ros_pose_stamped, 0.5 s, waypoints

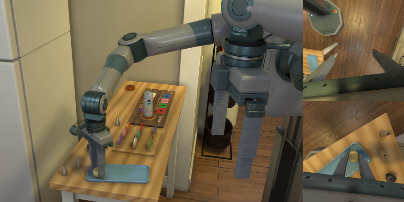R 621 -35 830, -1 0 -100, 57 -82 0, 33. L 352 435 1214, 0 0 -100, 0 100 0, 128. Base. Camera 564 932 1548, -12 -90 -42, -99 11 3
right_pose: {position: {x: 0.6208, y: -0.0349, z: 0.8297}, orientation: {x: -0.955, y: -0.298, z: 0.003, w: 0.001}}
right_gripper: {position: 0.0329}
left_pose: {position: {x: 0.3523, y: 0.4349, z: 1.2139}, orientation: {x: 0.000, y: -1.000, z: 0.001, w: 0.001}}
left_gripper: {position: 0.1280}
base: {forward: 0.0000, left: 0.0000, turn_left: 0.000}

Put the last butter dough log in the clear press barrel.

right_pose: {position: {x: 0.5882, y: -0.0956, z: 0.8796}, orientation: {x: -0.955, y: -0.298, z: 0.003, w: 0.001}}
right_gripper: {position: 0.0287}
left_pose: {position: {x: 0.3523, y: 0.4352, z: 1.2138}, orientation: {x: 0.000, y: -1.000, z: 0.000, w: 0.001}}
base: {forward: 0.0000, left: 0.0001, turn_left: 0.001}
